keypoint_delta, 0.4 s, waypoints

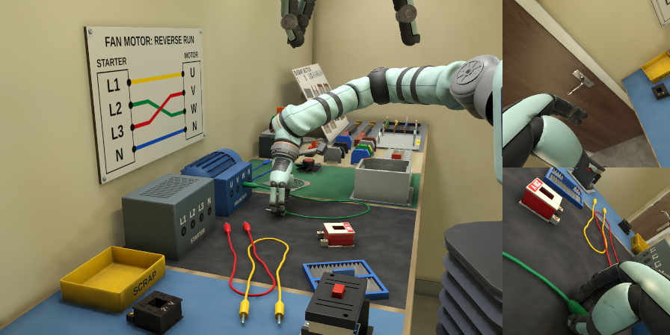R 65 378 992, 0 100 0, -40 0 -92, 13, tips 13 26 104, 20 52 105, 5 51 105. L 82 -1 393, 0 100 0, 100 0 2, 80, tips 13 6 105, 18 -86 105, 3 -86 105. Base. Camera 391, 0 27 96, 100 1 0

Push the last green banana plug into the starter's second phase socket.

R500500500495500488505500512t500505498i499496499m500496498 L500500500t500500500i500500500m500500500 B500500500
